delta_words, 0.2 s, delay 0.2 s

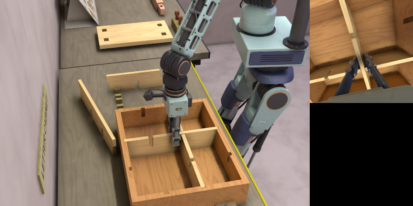R 54 849 940, 1 100 -1, -19 1 98, 24. Base. Camera 920, -1 60 80, 100 1 0

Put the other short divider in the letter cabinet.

R up 22 away 1 tipaway 0 open 21 B500500500
